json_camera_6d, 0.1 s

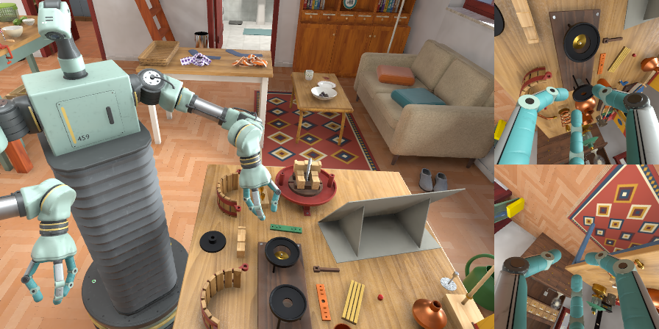R -469 317 753, 1 100 1, 98 -1 21, 40, tips 0 -34 146, 20 11 147, -23 14 146. L 47 142 928, 23 94 27, 90 -31 30, 40, tips 0 35 147, 19 -11 146, -23 -13 146. Base. Camera 940, 3 -79 -61
{"right": {"position": [-0.469, 0.317, 0.753], "rotation": [-0.209, -0.007, 0.978, 0.978, -0.007, 0.209], "gripper": 0.040, "thumb": [0.000, -0.034, 0.146], "index": [0.020, 0.011, 0.147], "middle": [-0.023, 0.014, 0.146]}, "left": {"position": [0.047, 0.142, 0.928], "rotation": [-0.360, -0.175, 0.917, 0.904, -0.307, 0.296], "gripper": 0.040, "thumb": [0.000, 0.035, 0.147], "index": [0.019, -0.011, 0.146], "middle": [-0.023, -0.013, 0.146]}, "base": [0.000, 0.000, 0.000]}

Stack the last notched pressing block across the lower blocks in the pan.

{"right": {"position": [-0.469, 0.317, 0.753], "rotation": [-0.208, -0.007, 0.978, 0.978, -0.008, 0.208], "gripper": 0.040, "thumb": [0.000, -0.035, 0.147], "index": [0.019, 0.012, 0.147], "middle": [-0.023, 0.013, 0.147]}, "left": {"position": [0.003, 0.147, 0.990], "rotation": [-0.201, -0.243, 0.949, 0.974, -0.154, 0.167], "gripper": 0.040, "thumb": [0.000, 0.035, 0.147], "index": [0.019, -0.011, 0.146], "middle": [-0.023, -0.013, 0.147]}, "base": [0.000, 0.000, 0.000]}
